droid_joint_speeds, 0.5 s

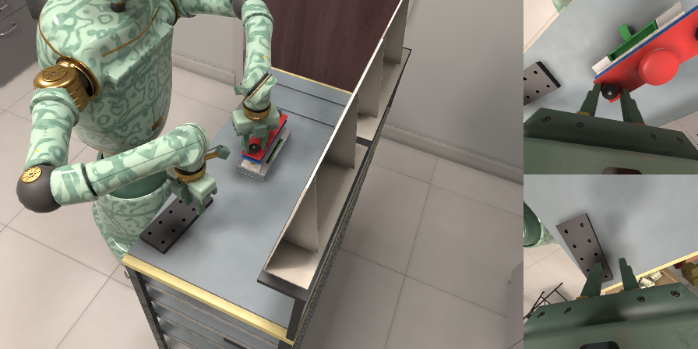R joints 106 60 -83 107 -128 123 -70, 484 -309 128, 0 0 -100, 97 -26 0, 30. L joints 121 -5 -109 66 146 -96 46, 528 -66 119, 0 -1 -100, 75 66 0, 36. Torso joints 252. Base. Camera 845 -808 984, -23 59 -77, 91 41 4

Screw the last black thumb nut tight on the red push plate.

[0.03, 0.00, 0.00, 0.00, 0.00, 0.03, -0.01, 0.72, 0.06, 0.01, -0.04, 0.03, 0.04, 0.05, 1.82, 0.67, -0.009, 0.000, 0.000, 0.000]
